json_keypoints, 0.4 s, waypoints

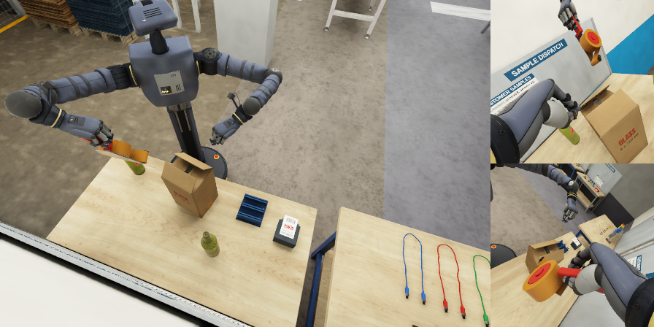R 524 -252 684, -8 2 -100, 21 98 0, 15, tips 18 31 124, 18 63 125, 5 60 124, -13 54 118, -21 32 94. L 509 132 516, 1 -45 -89, -41 81 -41, 0, tips 13 -41 122, 23 -47 124, 6 -51 125, -10 -41 61, -22 -40 55. Base. Camera 1161 60 1320, -52 17 -84, 30 95 1
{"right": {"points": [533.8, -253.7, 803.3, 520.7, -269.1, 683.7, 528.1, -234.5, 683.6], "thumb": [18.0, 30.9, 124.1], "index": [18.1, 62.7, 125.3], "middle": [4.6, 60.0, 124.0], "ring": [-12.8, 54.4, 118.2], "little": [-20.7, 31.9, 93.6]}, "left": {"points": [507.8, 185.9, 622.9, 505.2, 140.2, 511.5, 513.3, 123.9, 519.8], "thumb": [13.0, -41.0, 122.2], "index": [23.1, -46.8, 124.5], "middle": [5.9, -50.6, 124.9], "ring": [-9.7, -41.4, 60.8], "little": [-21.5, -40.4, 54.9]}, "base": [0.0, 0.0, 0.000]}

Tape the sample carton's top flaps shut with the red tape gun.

{"right": {"points": [533.6, -253.0, 805.1, 521.7, -261.4, 685.5, 526.0, -241.0, 685.5], "thumb": [15.3, 71.0, 103.1], "index": [20.0, 38.0, 114.6], "middle": [4.9, 49.3, 119.5], "ring": [-11.8, 48.5, 116.2], "little": [-16.5, 30.0, 90.6]}, "left": {"points": [507.4, 186.8, 622.7, 504.9, 141.0, 511.3, 513.0, 124.7, 519.6], "thumb": [13.3, -43.4, 121.4], "index": [23.8, -49.2, 124.6], "middle": [5.9, -48.7, 124.0], "ring": [-9.8, -41.4, 60.9], "little": [-21.3, -40.3, 54.2]}, "base": [0.0, 0.0, 0.212]}
